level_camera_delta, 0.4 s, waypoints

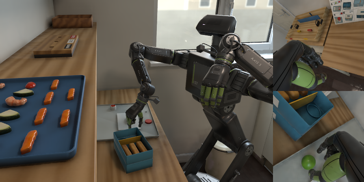R -5 688 1086, 6 100 4, -82 7 -57, 27, tips 15 18 124, 15 75 125, 6 44 74, -10 40 66, -21 39 60. L 261 368 752, 1 100 0, 62 -1 78, 18, tips 15 -30 125, 21 -63 125, 5 -63 125, -12 -63 122, -27 -66 109. Base. Camera 740, 0 40 92, 100 0 0

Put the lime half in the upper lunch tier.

R500527499500500500499t500501500i500500500m500500500r500500500l500500500 L500500501t500500500r500500500l500500500 B500500500
